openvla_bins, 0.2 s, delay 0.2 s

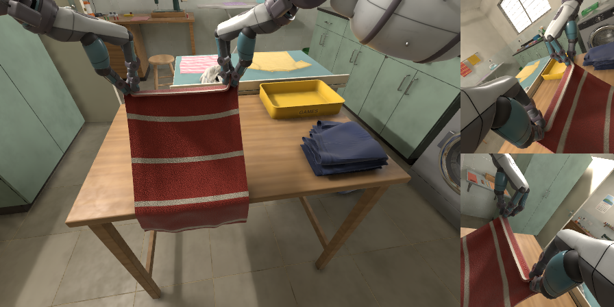R 0 -191 521, -14 67 73, -80 -51 31, 0, tips 21 47 154, 31 63 155, 4 59 153. L -235 -163 488, 10 63 77, -57 67 -48, 0, tips 18 -44 153, 30 -61 154, 7 -63 155. Base. Head -10 42. Camera 466, 0 -74 -67

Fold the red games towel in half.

126 123 143 128 128 128 0 128 128 128 128 128 128 128 128 128 125 123 144 128 128 128 0 128 128 128 128 128 128 128 128 128 128 128 128 128 128
